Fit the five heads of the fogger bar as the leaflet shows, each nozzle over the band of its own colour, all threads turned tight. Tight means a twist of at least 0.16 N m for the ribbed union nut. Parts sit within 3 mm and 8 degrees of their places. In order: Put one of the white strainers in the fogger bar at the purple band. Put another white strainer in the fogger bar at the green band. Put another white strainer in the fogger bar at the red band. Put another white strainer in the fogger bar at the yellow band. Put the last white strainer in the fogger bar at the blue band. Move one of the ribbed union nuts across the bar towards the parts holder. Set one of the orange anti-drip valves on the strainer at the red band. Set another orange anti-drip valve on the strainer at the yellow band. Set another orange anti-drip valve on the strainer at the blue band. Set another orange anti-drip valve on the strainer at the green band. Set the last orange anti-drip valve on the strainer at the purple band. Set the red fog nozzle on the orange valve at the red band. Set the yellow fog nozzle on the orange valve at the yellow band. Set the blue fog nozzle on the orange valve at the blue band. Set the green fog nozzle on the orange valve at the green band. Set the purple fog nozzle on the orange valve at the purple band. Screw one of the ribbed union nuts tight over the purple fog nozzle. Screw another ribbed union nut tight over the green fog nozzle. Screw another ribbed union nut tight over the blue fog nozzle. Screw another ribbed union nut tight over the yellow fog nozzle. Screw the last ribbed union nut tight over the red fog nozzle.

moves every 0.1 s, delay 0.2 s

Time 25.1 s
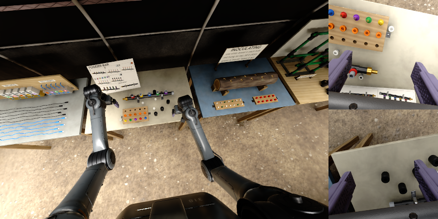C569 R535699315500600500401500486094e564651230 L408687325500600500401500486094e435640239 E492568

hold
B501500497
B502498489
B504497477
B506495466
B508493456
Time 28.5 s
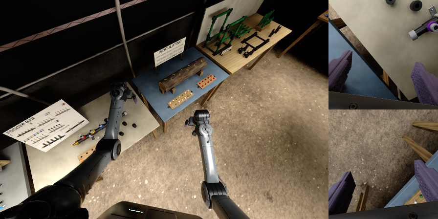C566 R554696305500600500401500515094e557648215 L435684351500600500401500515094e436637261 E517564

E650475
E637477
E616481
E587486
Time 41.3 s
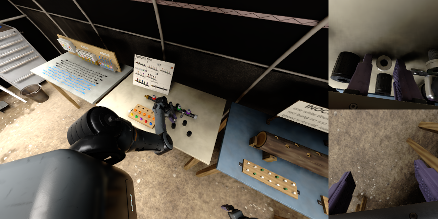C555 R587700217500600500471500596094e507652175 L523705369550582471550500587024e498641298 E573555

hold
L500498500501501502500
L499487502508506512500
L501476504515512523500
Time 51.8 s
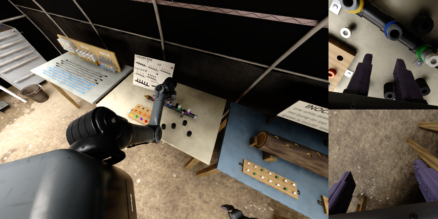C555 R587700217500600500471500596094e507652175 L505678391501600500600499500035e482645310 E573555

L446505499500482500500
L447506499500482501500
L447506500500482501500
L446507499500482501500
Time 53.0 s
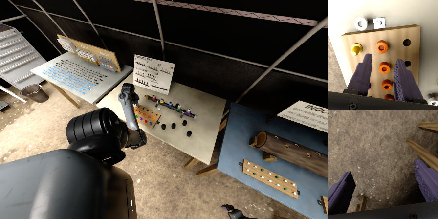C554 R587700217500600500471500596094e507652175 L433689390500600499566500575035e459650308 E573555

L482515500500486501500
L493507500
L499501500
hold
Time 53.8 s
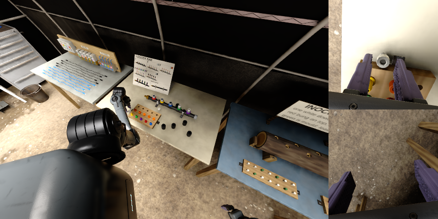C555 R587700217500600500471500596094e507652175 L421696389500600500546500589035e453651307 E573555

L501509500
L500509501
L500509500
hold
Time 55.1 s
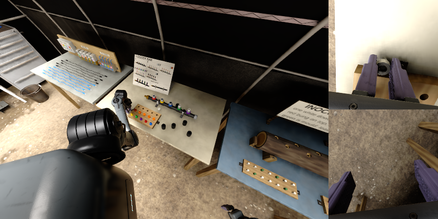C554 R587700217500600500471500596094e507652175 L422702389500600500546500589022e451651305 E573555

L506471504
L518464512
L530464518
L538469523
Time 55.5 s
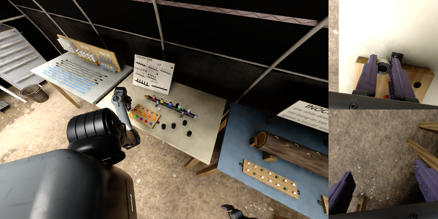C555 R587700217500600500471500596094e507652175 L425692392500600500546500589022e455650309 E573555

L542476525
L544481526
L546484527
L546486527
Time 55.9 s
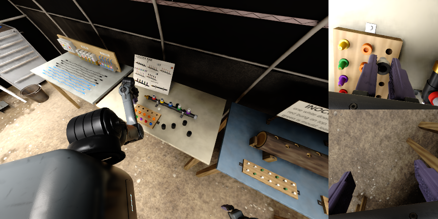C554 R587700217500600500471500596094e507652175 L444680402499600500546501589022e459647318 E573555

L546489528
L546492528
L545496526
L537501522
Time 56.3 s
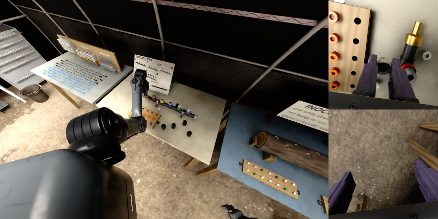C555 R587700217500600500471500596094e507652175 L464675415499600499546501589022e463641328 E573555

L527506516
L514505508
hold
hold
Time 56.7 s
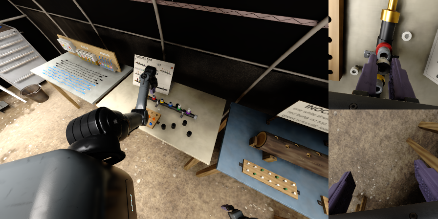C554 R587700217500600500471500596094e507652175 L476676422499600499546501589022e465636335 E573555

hold
L499506500
L499512500
L499514499
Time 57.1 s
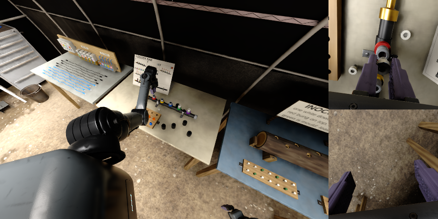C555 R587700217500600500471500596094e507652175 L476677422500600500546500589022e465637335 E573555

L499513499
L500513500
L500514500
L500508500
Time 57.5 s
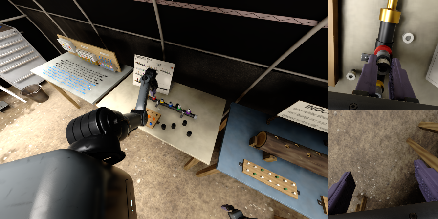C554 R587700217500600500471500596094e507652175 L476683422500600500546500589022e463637334 E573555

L500502500
hold
hold
L500502499500500500513
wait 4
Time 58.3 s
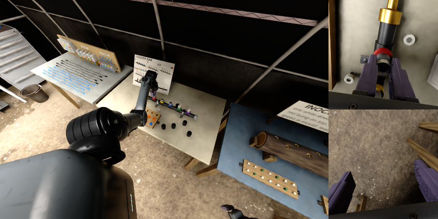C554 R587700217500600500471500596094e507652175 L476685422500600500546500589022e463637334 E573555

hold
L500494501500509500500
L500484503500525500500
L499483511500536500500
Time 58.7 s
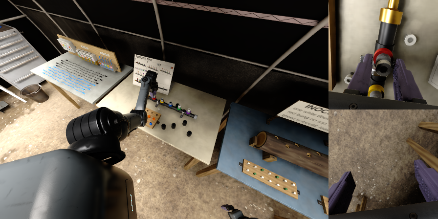C555 R587700217500600500471500596094e507652175 L476686422500600500548501588035e463637334 E573555

L498493524500539500500
L498510530500539500500
L499526528500539499500e484469532
L499534519500539499500e487471526
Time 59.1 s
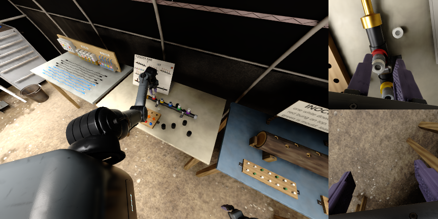C555 R587700217500600500471500596094e507652175 L476682429499600500586501550035e461628345 E573555

L499532510501539500500e492476520
L499522504501530500500e496484512
L500510501500514500500
hold
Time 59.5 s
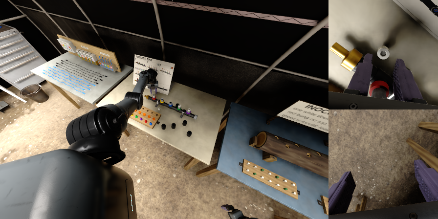C554 R587700217500600500471500596094e507652175 L475695436499600499600501494035e457617354 E573555

hold
hold
L500509500
L500516500501500499500
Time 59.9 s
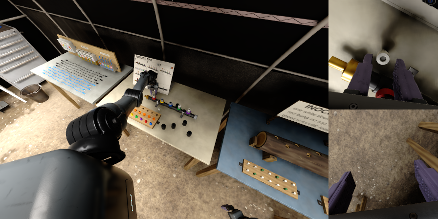C554 R587700217500600500471500596094e507652175 L475696436499600499599501487035e457617354 E573555

L500515500
L500510500
L500505501
hold
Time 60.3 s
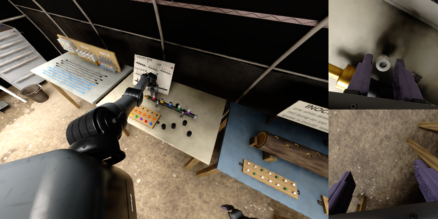C555 R587700217500600500471500596094e507652175 L475702436500600500599500487035e458615355 E573555

hold
L500500499500500500465
hold
L500500500
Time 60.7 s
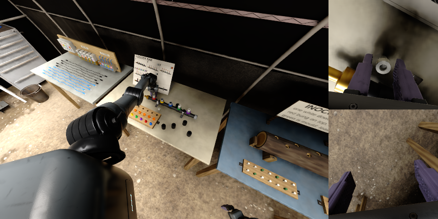C555 R587700217500600500471500596094e507652175 L475703436500600500599500487035e458615356 E573555

hold
hold
hold
hold
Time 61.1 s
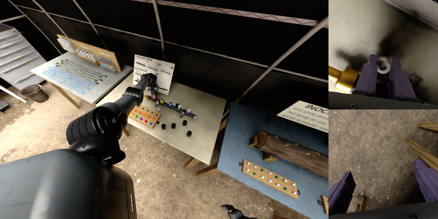C554 R587700217500600500471500596094e507652175 L475703436500600500599500487022e458615356 E573555

hold
R500498500 L500498500
R500491500e500492500 L500491500e501491500
R500483500e500482500 L500483500e501481501
R501477501e500478500 L501476501e500478500
R500475501e500479500 L500475500e499481499
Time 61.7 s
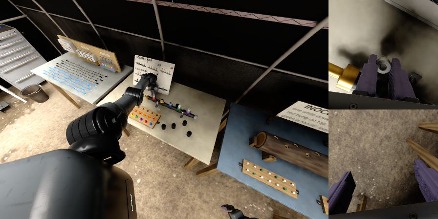C555 R587697217500600500471500596094e507649175 L475699436500600500599500487022e458612356 E573555

R500475500e500480500 L499476499e499482499
R500480499e500480500 L500480499e500480500
R500487500e499480500 L501487500e503477502
L500495500
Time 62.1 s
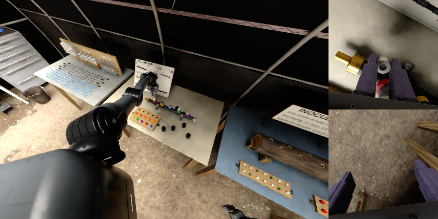C555 R591694217500600500471500596094e511648175 L478697436500600500599500487022e461611355 E573555

hold
hold
hold
hold
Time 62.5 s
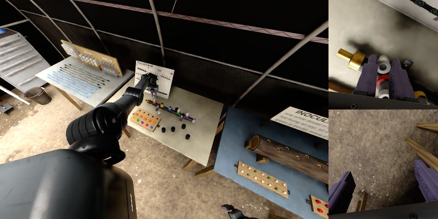C555 R586699218500600500471500596094e506651176 L473701437500600500599500487022e456614356 E573555

L504485497
L509471491
L517470480
L526476468e517534470
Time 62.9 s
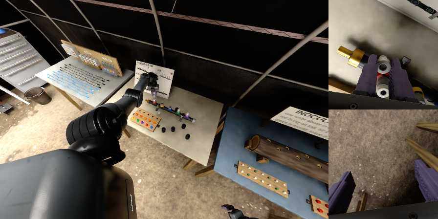C555 R586699218500600500471500596094e506650176 L475695436500600501599500487022e455618353 E573555

L532487460e526535464
L533498458
L528506465
L521509475
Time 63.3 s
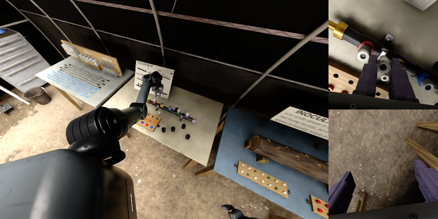C555 R586699218500600500471500596094e506651176 L488688420500600501599500487022e464633339 E573555

L512506487
hold
hold
hold
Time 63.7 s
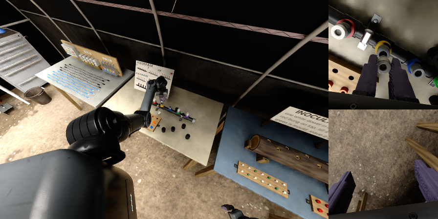C555 R586699218500600500471500596094e506650176 L494691413500600500599500487022e467636333 E573555

L500506500
L500513500
L499514500
L500513500
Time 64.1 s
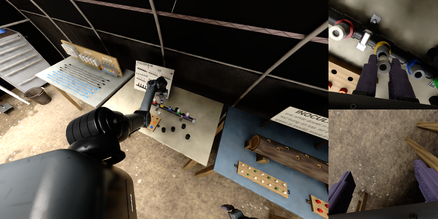C555 R586699218500600500471500596094e506650176 L494694413500600500599500487022e466636334 E573555

L500513500
L499513499
L500508499
hold
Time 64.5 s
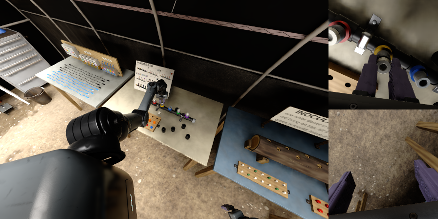C555 R586699218500600500471500596094e506650176 L494700413501600500599500487022e463636334 E573555

L500501500499500501500
hold
hold
L500501500500500500513
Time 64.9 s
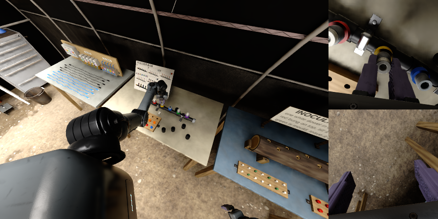C555 R586699218500600500471500596094e506650176 L494700413500600499599500487022e463636335 E573555

hold
hold
hold
hold
L500500500
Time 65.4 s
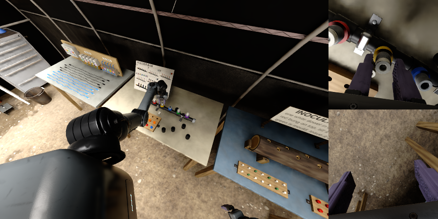C555 R586699218500600500471500596094e506651176 L494700413500600499599500487035e463636335 E573555

L500498499500499500500
L499491497500495500500
L497484492500491500500
L492487479500489500500
L487497468500489500500
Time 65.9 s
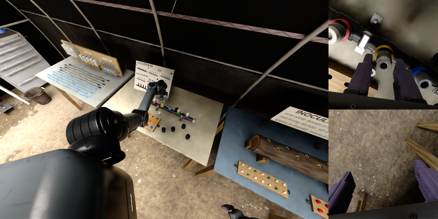C555 R586699218500600500471500596094e506650176 L494697412500600500600500492035e465637332 E573555

L486517467500489500500
L489533475500488500500
L493536486500488501500
L497530495500490501500
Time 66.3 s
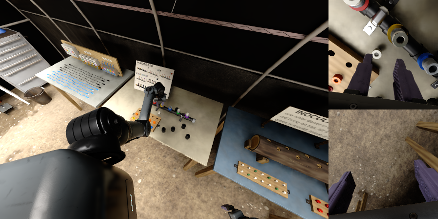C555 R586699218500600500471500596094e506650176 L489700399500600500600500510035e463645318 E573555

L499517499500494500500
hold
hold
hold
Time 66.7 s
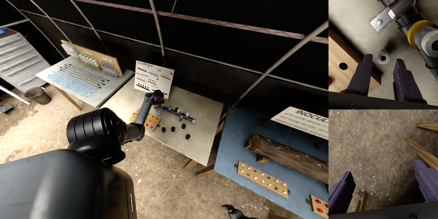C555 R586699218500600500471500596094e506650176 L487711397500600500598500522035e458646318 E573555

L501508500
L501516500
L500515500
L500510501
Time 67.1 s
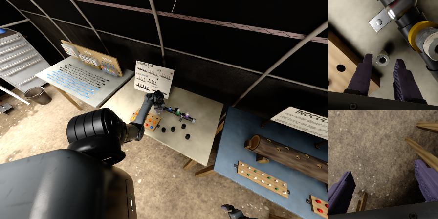C555 R586699218500600500471500596094e506650176 L488714397500600500598500522035e456646319 E573555

R500500500 L500505501
hold
hold
L500500499500500500465
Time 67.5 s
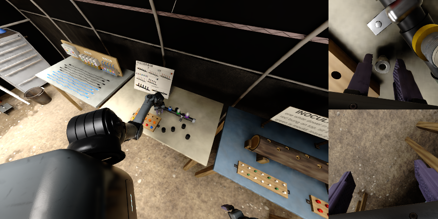C555 R586699218500600500471500596094e506651176 L488717397500600500598500522035e455645320 E573555

hold
hold
hold
hold
hold
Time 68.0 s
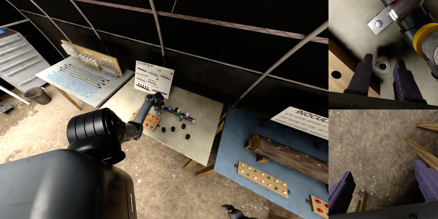C555 R586699218500600500471500596094e506651176 L488717397500600500598500522025e455645319 E573555

L500498500
L501488501
L504476501
L513467503
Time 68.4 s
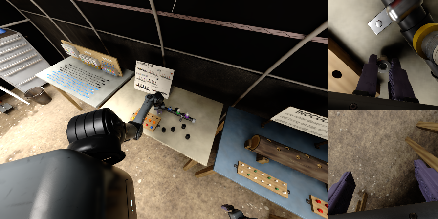C555 R586699218500600500471500596094e506651176 L488715397500600500598500522021e456645319 E573555

L522463505
L529465507
L532468508
L534473508
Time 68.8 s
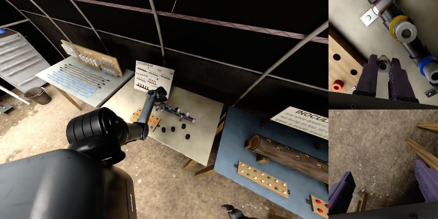C555 R586699218500600500471500596094e506650176 L497699399500600500598500522021e466644320 E573555

L535479508
L528490506
L519499504500500499500
L509503501
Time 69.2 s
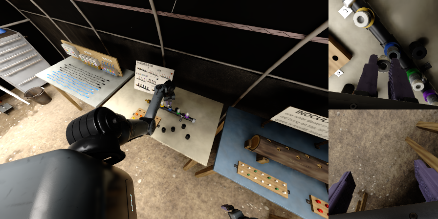C555 R586699218500600500471500596094e506651176 L511690403499600500598501522020e474639325 E573555

hold
hold
hold
L499506500
L499511500
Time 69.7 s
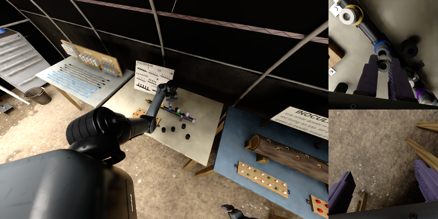C555 R586699218500600500471500596094e506651176 L513691403500600500598500522020e475639326 E573555

L499513500
L500513500
L500513499
L500513500
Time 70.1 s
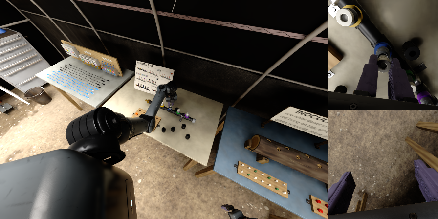C555 R586699218500600500471500596094e506650176 L513696403500600500598500522020e472639327 E573555

L500508500
hold
hold
L500502500500500500515
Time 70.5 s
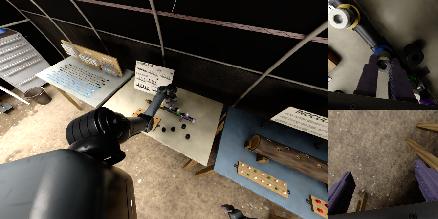C555 R586699218500600500471500596094e506650176 L513699403500600500598500522020e471639328 E573555

hold
hold
hold
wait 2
L500493500500504500513
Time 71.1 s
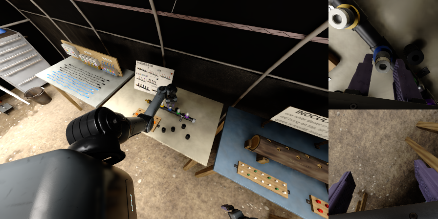C555 R586699218500600500471500596094e506651176 L513700403500600500598500522035e471639328 E573555

L501481500500510500500
L508474502500514500500e514497499
L518474504500516500500
L527485505500516500500
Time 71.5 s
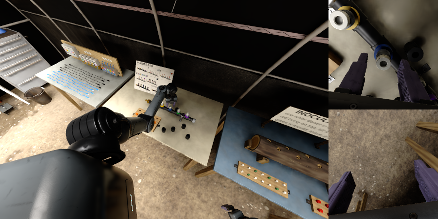C555 R586699218500600500471500596094e506651176 L513695403500600500599500512048e474638328 E573555

L531503506500516500500
L528522505500516500500
L521536503500515500500
L512538502500515500500
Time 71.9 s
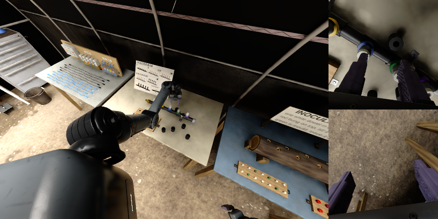C555 R586699218500600500471500596094e506651176 L525692405500600500599500487048e478631336 E573555

L505532502500516500500
L501521501500512499500
L499509500500505499500
hold
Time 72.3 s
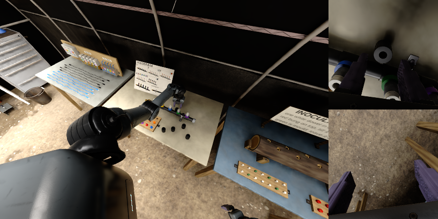C555 R586699218500600500471500596094e506651176 L530706406499600499593501464048e479625343 E573555

hold
L501500500
L501503500
L501509500
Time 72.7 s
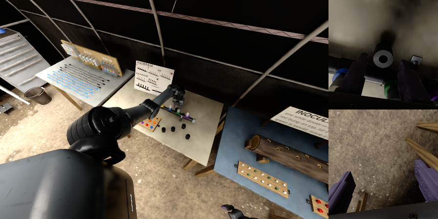C555 R586699218500600500471500596094e506650176 L530708406500600500592500462048e478625343 E573555

L500514500
L500518500
L500518500
L500513500
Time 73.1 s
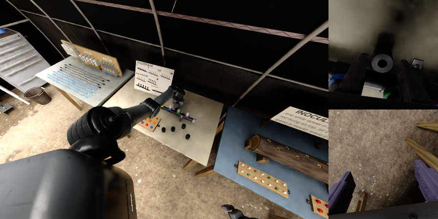C555 R586699218500600500471500596094e506650176 L530714406500600499592500462048e481622344 E573555

L500508500501500500500
hold
hold
L500500500500500500495
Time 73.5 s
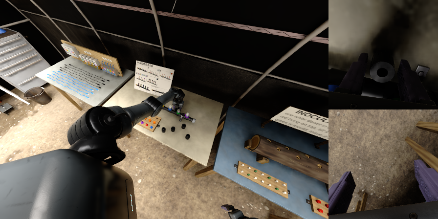C555 R586699218500600500471500596094e506650176 L530718406500600500592500462048e482621344 E573555

hold
hold
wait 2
L500500500500500500495
hold
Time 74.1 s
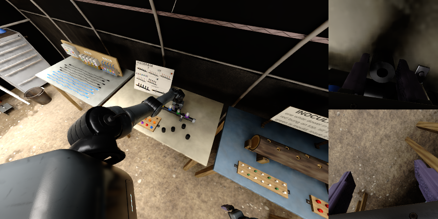C555 R586699218500600500471500596094e506650176 L530718406500600500592500462043e483621344 E573555

L500500500500500500495
hold
L500500500500500500495
hold
